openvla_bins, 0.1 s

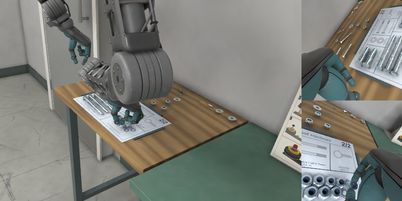R -78 84 1015, -5 88 47, 99 -2 15, 7, tips 18 31 106, 18 61 108, 7 45 62, -10 43 56. L -289 -160 1228, -15 88 45, -99 -10 -13, 4, tips 15 -33 124, 16 -61 126, 6 -44 74, -10 -40 66. Base. Camera 568, 5 -89 -46

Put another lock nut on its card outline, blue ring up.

128 128 128 128 128 128 0 128 128 128 128 128 128 128 128 128 128 128 128 128 128 128 128 128 128 12 128 128 128 128 128 128 128 128 128 128 128 128 128 128 128
